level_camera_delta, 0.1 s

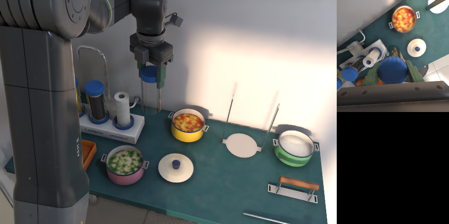R -28 537 670, 0 100 0, 75 0 -66, 58. Camera 1602, 3 70 71, 100 -4 0

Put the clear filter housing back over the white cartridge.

R464473515500497500490
